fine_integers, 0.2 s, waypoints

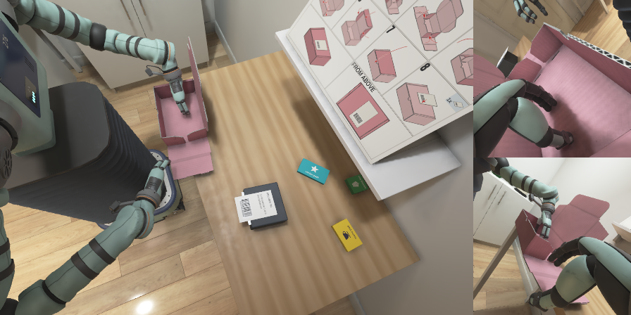R 285 -231 805, 13 44 -89, 62 67 42, 56, tips 13 5 104, 18 73 105, 3 74 105. L 423 29 756, 11 -1 -99, 1 100 -1, 45, tips 13 -10 105, 18 -68 105, 3 -68 105. Base. Camera 418 -537 1506, 15 36 -92, 93 -36 1
28460,-23114,80528,-10379,-28363,-7358,5572,1257,526,10401,1799,7285,10508,343,7431,10509,42332,2949,75551,182,30338,-165,4548,1274,-995,10481,1765,-6800,10534,347,-6805,10517,0,0,0

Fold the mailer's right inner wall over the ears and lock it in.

27407,-23618,78759,-9980,-29894,-8548,5603,1257,454,10399,1815,7330,10507,340,7380,10508,42326,3059,74666,174,30369,-431,4311,1504,-1305,10490,1771,-6889,10542,326,-6784,10512,-11,-7,3
